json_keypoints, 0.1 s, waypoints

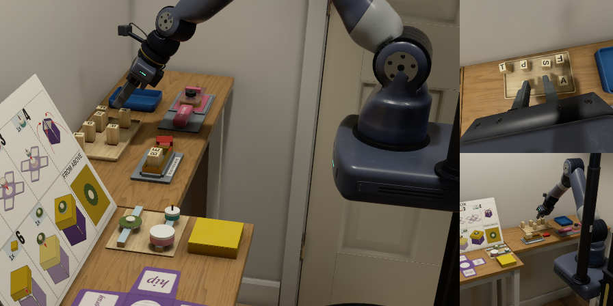R 668 -48 98, 55 7 -83, 12 -99 0, 28. Base. Camera 230 1507 763, 10 -89 -44, -99 -14 5
{"arm": {"points": [601.3, -56.0, 197.9, 664.8, -24.0, 98.3, 670.5, -71.6, 98.2]}, "base": [0.0, 0.0, 0.000]}

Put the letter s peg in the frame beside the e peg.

{"arm": {"points": [621.5, -56.1, 184.7, 691.0, -39.7, 85.3, 685.8, -87.4, 85.4]}, "base": [-0.1, -0.3, 0.001]}
